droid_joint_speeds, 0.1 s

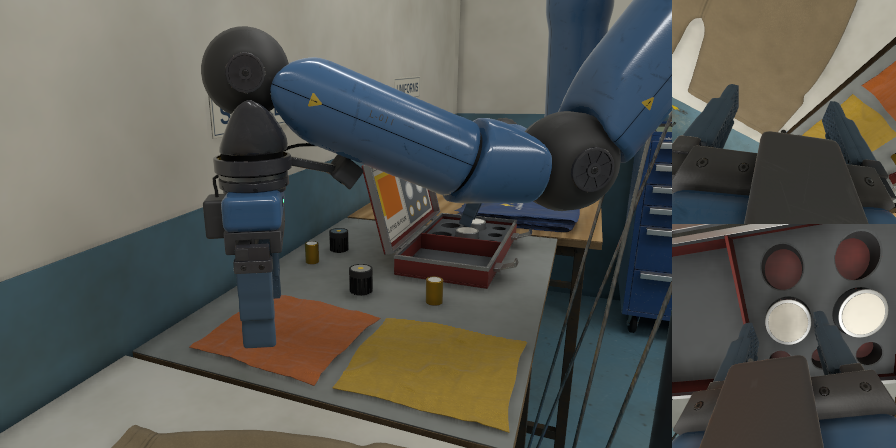R joints 89 -12 110 17 -89 -61, 147 -526 88, 29 -15 -95, -45 -89 0, 63. L joints 5 30 83 0 -114 -5, 600 260 233, 0 0 -100, 0 -100 0, 94. Torso joints 793. Base. Camera 550 738 457, -5 -96 -28, -100 6 -3

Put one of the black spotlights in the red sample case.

[-0.75, 0.05, 0.17, -0.49, -0.31, 0.84, 0.30, 0.00, 0.00, 0.00, 0.00, 0.00, 0.00, 0.00, 0.000, 0.000, 0.000, 0.00]
